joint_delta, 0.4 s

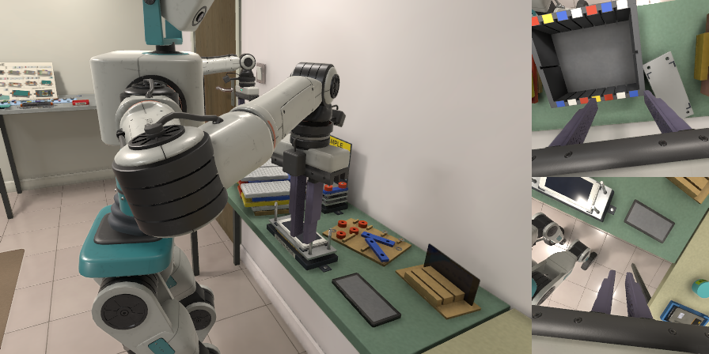R joints 90 86 -75 134 -80 100 20, 299 -336 175, 0 0 -100, 50 -87 0, 20. L joints 102 94 -95 93 91 -97 15, 347 569 146, 0 -2 -100, -27 96 -2, 89. Torso joints 347. Base. Camera 110 -856 500, 21 91 -37, 98 -21 2

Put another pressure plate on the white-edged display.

R500499500500500501501500 L467449522226472515433500 B500500500
